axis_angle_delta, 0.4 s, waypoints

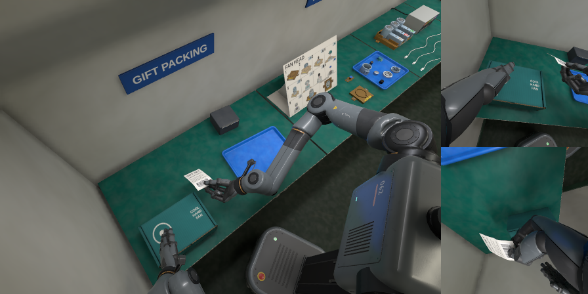R 561 -8 963, 97 22 -10, -16 26 -95, 0, tips 17 37 123, 24 50 124, 6 50 124, -14 42 57. L 512 220 971, -34 -61 -72, -93 9 36, 28, tips 58 -103 74, 33 -143 97, 6 -153 102, -22 -144 97. Base. Camera 383 272 1838, 21 -45 -87, -89 -46 2

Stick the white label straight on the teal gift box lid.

right position: -0.6 9.8 0.6; rotation: -0.44 0.86 0.24 5.7; gripper: 0.0; thumb: 0.1 0.8 -0.3; index: 0.0 -0.5 -0.2; middle: 0.0 -0.3 -0.1; ring: 0.0 -0.1 0.1
left position: 1.7 -2.5 0.3; rotation: 0.17 -0.01 -0.99 16.3; gripper: 2.8; thumb: 0.0 -0.1 0.0; index: 0.0 0.0 -0.1; middle: 0.0 0.1 0.0; ring: 0.0 0.1 0.1
base: 0.0 0.0 0.0
